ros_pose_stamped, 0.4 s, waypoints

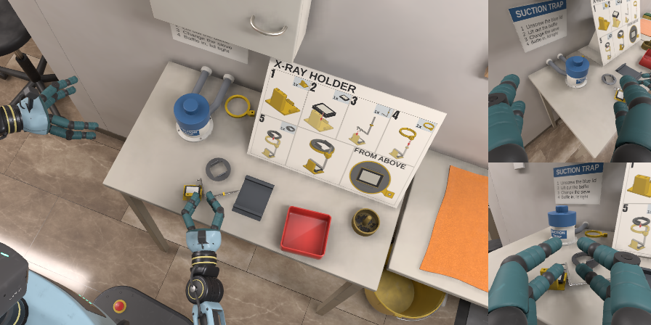R 454 -106 77, 86 50 1, 50 -86 -1, 17, tips 19 -16 131, 19 17 131, -19 15 131, -19 -16 131. L 472 206 255, 74 -52 -43, -58 -82 0, 112, tips 19 66 131, 19 -66 131, -19 -66 131, -19 66 131. Base. Camera 154 -375 1252, 34 18 -92, 46 -89 0
right_pose: {position: {x: 0.4543, y: -0.1063, z: 0.0771}, orientation: {x: -0.680, y: -0.181, z: -0.685, w: 0.188}}
right_gripper: {position: 0.0166}
right_thumb: {thumb_x: 0.0186, thumb_y: -0.0162, thumb_z: 0.1311}
right_index: {index_x: 0.0186, index_y: 0.0165, index_z: 0.1313}
right_middle: {middle_x: -0.0186, middle_y: 0.0154, middle_z: 0.1308}
right_ring: {ring_x: -0.0186, ring_y: -0.0157, ring_z: 0.1308}
left_pose: {position: {x: 0.4724, y: 0.2059, z: 0.2550}, orientation: {x: 0.804, y: -0.257, z: 0.511, w: 0.163}}
left_gripper: {position: 0.1117}
left_thumb: {thumb_x: 0.0186, thumb_y: 0.0661, thumb_z: 0.1310}
left_index: {index_x: 0.0186, index_y: -0.0662, index_z: 0.1310}
left_middle: {middle_x: -0.0186, middle_y: -0.0662, middle_z: 0.1310}
left_ring: {ring_x: -0.0186, ring_y: 0.0662, ring_z: 0.1310}
base: {forward: 0.0000, left: 0.0000, turn_left: 0.000}

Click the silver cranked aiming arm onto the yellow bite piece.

right_pose: {position: {x: 0.4123, y: -0.0858, z: 0.0960}, orientation: {x: -0.706, y: -0.168, z: -0.655, w: 0.210}}
right_thumb: {thumb_x: 0.0186, thumb_y: -0.0167, thumb_z: 0.1311}
right_index: {index_x: 0.0186, index_y: 0.0172, index_z: 0.1313}
right_middle: {middle_x: -0.0186, middle_y: 0.0152, middle_z: 0.1307}
right_ring: {ring_x: -0.0186, ring_y: -0.0152, ring_z: 0.1308}
left_pose: {position: {x: 0.4708, y: 0.2070, z: 0.2556}, orientation: {x: 0.804, y: -0.257, z: 0.511, w: 0.162}}
